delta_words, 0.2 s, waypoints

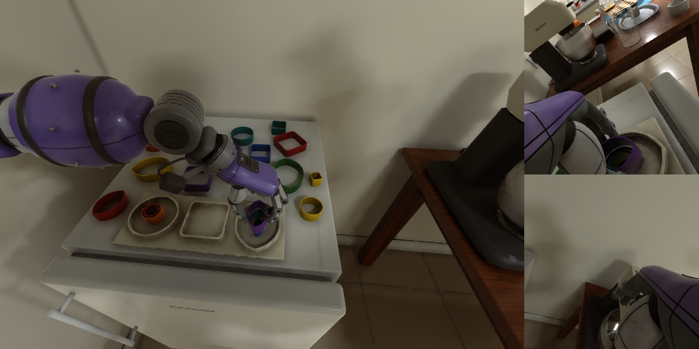R 340 -24 159, 0 100 0, 44 0 90, 96, tips 15 -12 123, 21 106 124, 4 106 125, -13 107 122. L -9 351 245, 0 100 -2, -100 0 -5, 36, tips 14 -20 124, 24 -71 126, 6 -72 125, -10 -43 56. Base. Head 26 45. Camera 402, 0 70 71, 100 0 0

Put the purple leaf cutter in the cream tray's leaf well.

R near 1 tipaway 0 L down 15 tipaway 0 close 14t500491498i499503499m501504499r500501500 B500500500 E501500
